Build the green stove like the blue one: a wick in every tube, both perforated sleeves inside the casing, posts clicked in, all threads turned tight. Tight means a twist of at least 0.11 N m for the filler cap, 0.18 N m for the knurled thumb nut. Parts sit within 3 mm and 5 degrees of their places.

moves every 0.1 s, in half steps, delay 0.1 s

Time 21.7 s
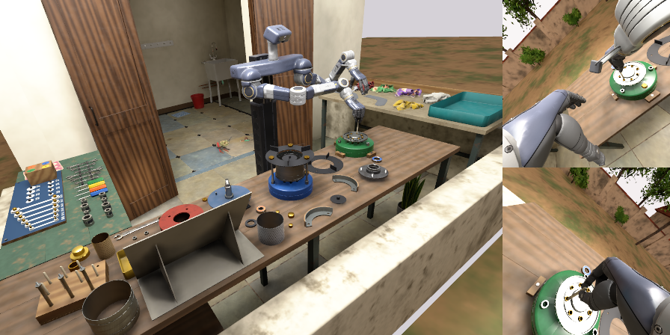C527 R649647661504600494556493417000t515539624i516556626m507544566r490541559l478541554e558599657 L663617719500600500453500588096t515512623i521394624m504394625r487393622l472396602e638620794

Rt500504499i501493497
hold
hold
R496486501
R496466501
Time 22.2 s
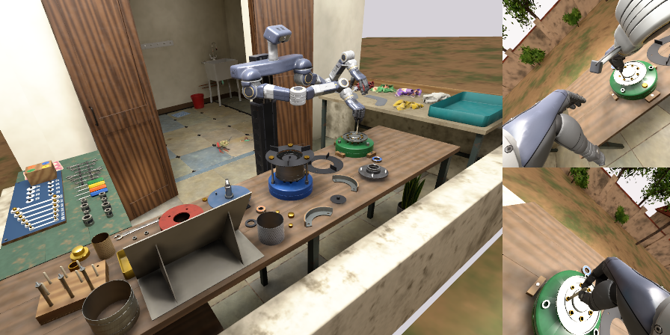C527 R649646661504600495555493417000t515538624i516555625m507544566r490541559l478541554e558599657 L663617719500600500453500588096t515512623i521394624m504394625r487393622l472396602e638621794

R498452499
R496454501
R495468503
R496486501
hold
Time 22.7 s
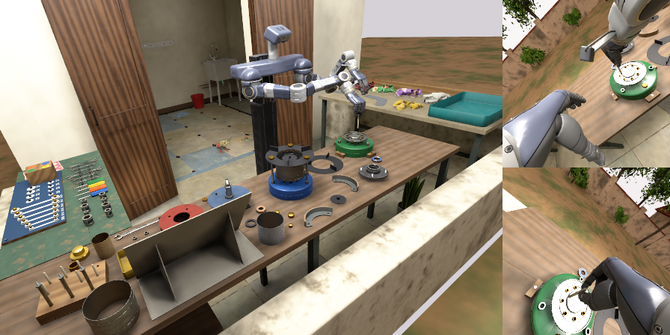C527 R649637661504600495556494417000t515538625i516555625m507544566r490541559l478541554e558595657 L663617719500600500453500588096t515512623i521394624m504394625r487393622l472396602e638620794

R498498499
hold
hold
R498516501505500503500t501506498
R500532500511500507500
R500536500509500505500
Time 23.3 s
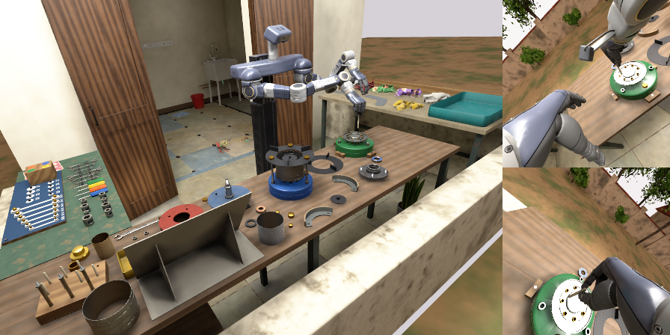C527 R649640661502600497556497417000t515538624i516555625m507544566r490541559l478541554e559597658 L663617719500600500453500588096t515512623i521394624m504394625r487393622l472396602e638620794

R498530499
R496524499502500501500e501508502
R496520501e505504505
R498512501e503502505
R498506501
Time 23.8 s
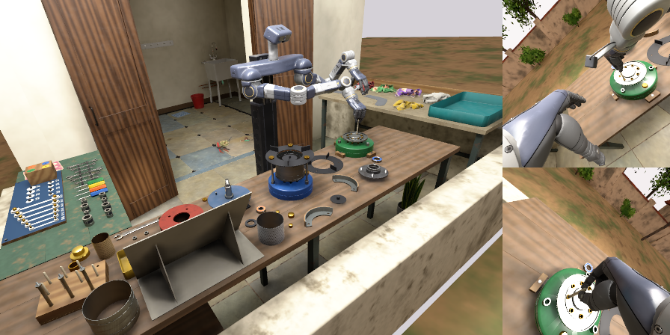C527 R649647661500600501556501417000t516538624i516555625m507544566r490541559l478541554e559599658 L663617719500600500453500588096t515512623i521394624m504394625r487393622l472396602e638620794

hold
hold
hold
hold
hold
hold
